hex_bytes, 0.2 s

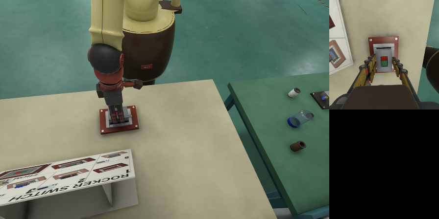R -109 598 340, -1 100 1, -22 -1 98, 49. Camera 665, 11 85 52, 99 -12 0

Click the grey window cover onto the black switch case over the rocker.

801805833800800800B53
